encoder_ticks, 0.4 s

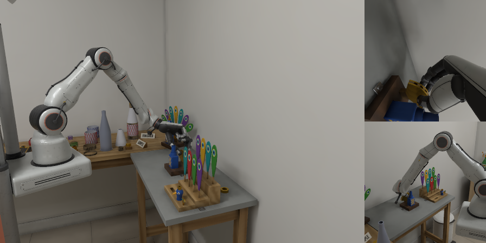R joints -5 39 106 104 -61 -78, 674 -163 104, -15 -70 -70, 94 -32 12, 19, tips 21 46 177, 34 86 178, 8 86 178, -14 57 91, -31 55 82. Torso joints 542. Base. Camera -216 -1137 578, 66 72 -23, 74 -67 0
1992,2493,3255,3226,1357,1165,19,21,46,177,34,86,178,8,86,178,-14,57,91,-31,55,82,542,0,0,2048

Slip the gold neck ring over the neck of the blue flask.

1991,2446,3263,3258,1358,1114,18,20,46,176,34,86,178,8,86,178,-14,57,92,-30,55,83,542,0,0,2048
